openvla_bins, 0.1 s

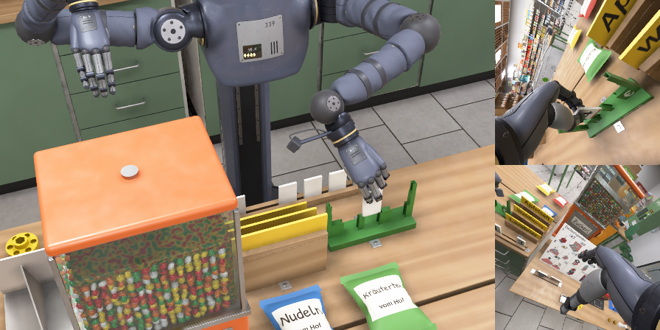R -300 -192 1393, 4 74 67, 27 63 -73, 96, tips 15 -12 123, 21 106 124, 4 106 125, -13 107 122, -28 104 102. L 272 66 1448, 43 61 66, -30 -59 75, 1, tips 15 -37 124, 24 -54 125, 6 -54 125, -10 -40 62, -21 -39 56. Base. Camera 2041, -4 -74 -67

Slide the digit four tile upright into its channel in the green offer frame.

128 128 128 128 128 128 255 128 128 128 128 128 128 128 128 128 128 128 128 128 128 128 134 122 125 128 128 128 0 128 128 128 128 128 128 128 128 128 128 128 127 128 128 128 128 128 128
